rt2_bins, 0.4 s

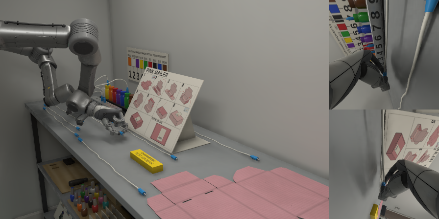R 586 -363 888, 6 -86 -51, 100 7 0, 1, tips 18 39 122, 19 62 122, 7 49 67, -12 47 60. L 589 158 888, 1 86 -51, -100 1 0, 1, tips 18 -39 122, 19 -63 123, 7 -49 68, -11 -47 60. Base. Camera 27 -1536 1361, 53 80 -28, 83 -55 -1

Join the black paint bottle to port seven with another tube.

0 124 128 129 129 127 126 255 128 127 128 128 128 128 128 127 129 128 127 128 124 128 129 126 128 128 255 128 128 128 128 127 128 128 128 128 128 128 128 128 128 128
